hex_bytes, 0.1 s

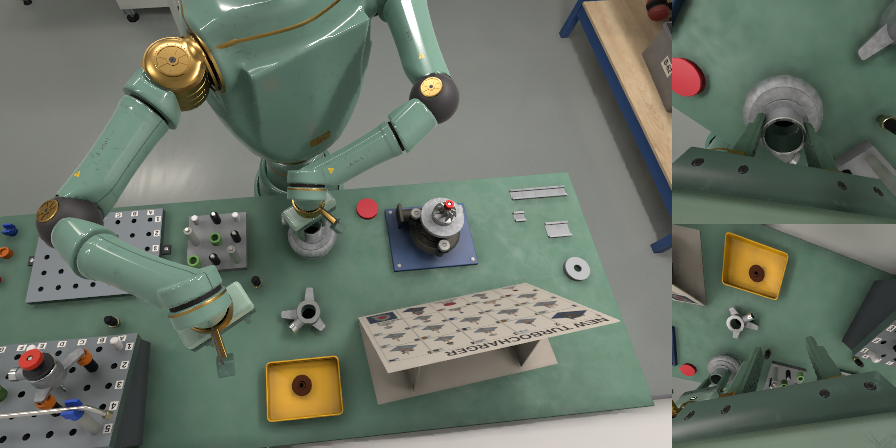R -177 758 148, 0 100 0, -82 0 -58, 58. L -49 947 424, 0 100 1, -80 0 -59, 50. Base. Camera 1014, 1 91 42, 100 -1 0

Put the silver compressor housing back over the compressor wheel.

80080080080080080079480080075A800800800A58800800800
